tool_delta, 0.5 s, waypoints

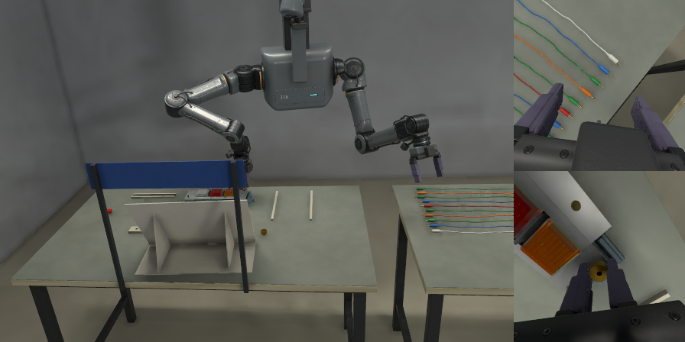R -125 894 1866, 0 100 0, 60 0 80, 23. L 607 771 1582, 16 91 -39, -93 0 -37, 94. Base. Camera 958, -3 40 91, 100 7 0

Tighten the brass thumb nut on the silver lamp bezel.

R500500500500500617515 L500500500 B500500500
